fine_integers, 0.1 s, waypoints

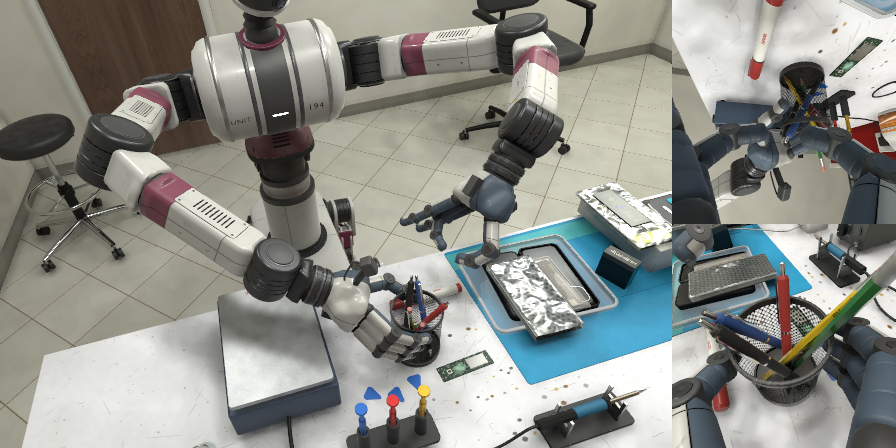R 735 98 73, 32 82 -47, 93 -36 0, 74, tips 0 -48 145, 23 43 147, 0 44 147, -23 44 147. L 668 187 120, 25 -63 -73, 96 27 9, 26, tips 0 23 129, 23 -99 133, 0 -21 131, -23 -99 133. Camera 1143 -87 670, -74 15 -66, 26 96 -8
73494,9769,7269,-18839,-12954,-11372,7360,0,-4774,14513,2303,4335,14673,0,4356,14671,-2303,4372,14670,66794,18731,12001,15100,19307,-4889,2636,0,2287,12883,2303,-9875,13256,0,-2119,13064,-2303,-9873,13257

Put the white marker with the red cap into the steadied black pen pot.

73453,9698,7333,-18837,-12947,-11362,5863,0,-4159,14514,2303,3966,14668,0,4058,14667,-2303,4072,14667,66217,20352,9549,17621,20040,-4957,2654,0,2315,12891,2303,-10338,12805,0,-2128,13055,-2303,-10337,12806
